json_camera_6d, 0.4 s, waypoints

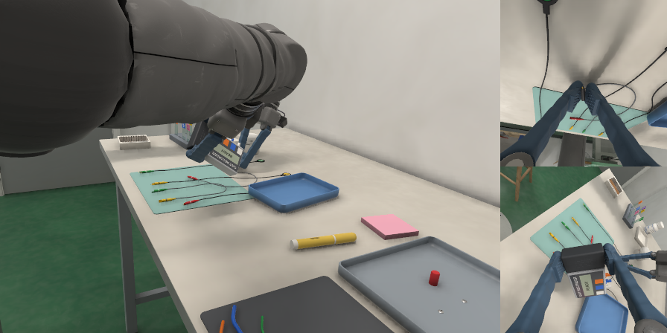R -88 -53 675, -44 31 84, 24 -86 45, 59. L -26 -12 985, -41 91 2, 59 28 -76, 4. Camera 320, 5 -95 -31
{"right": {"position": [-0.088, -0.053, 0.675], "rotation": [-0.863, -0.402, -0.305, 0.242, -0.860, 0.450], "gripper": 0.059}, "left": {"position": [-0.026, -0.012, 0.985], "rotation": [0.698, 0.305, 0.648, 0.585, 0.280, -0.761], "gripper": 0.004}}

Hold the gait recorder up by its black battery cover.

{"right": {"position": [-0.088, -0.054, 0.675], "rotation": [-0.863, -0.402, -0.306, 0.241, -0.860, 0.449], "gripper": 0.049}, "left": {"position": [-0.025, -0.010, 0.986], "rotation": [0.698, 0.302, 0.649, 0.586, 0.280, -0.761], "gripper": 0.000}}
